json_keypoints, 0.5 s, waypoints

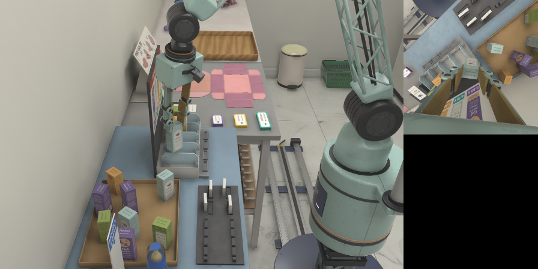R 652 -9 230, 10 -9 -99, 70 71 1, 44. Camera 556 1067 914, 1 -83 -56, -100 -1 0
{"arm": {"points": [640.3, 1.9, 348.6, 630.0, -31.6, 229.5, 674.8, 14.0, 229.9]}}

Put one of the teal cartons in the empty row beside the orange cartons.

{"arm": {"points": [645.0, -91.7, 346.3, 656.6, -125.0, 227.6, 666.3, -64.6, 227.4]}}
